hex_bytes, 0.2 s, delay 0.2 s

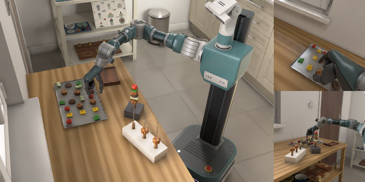R -194 972 1177, 15 94 -31, -90 0 -43, 26, tips 15 18 124, 15 76 126, 7 43 74, -10 41 66, -22 39 60. Base. Camera 1820, 1 63 78, 100 -2 0

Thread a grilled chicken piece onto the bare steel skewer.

7C980484C7FD7E67E2B8A800800800800800800800800800800800800800800800800800800
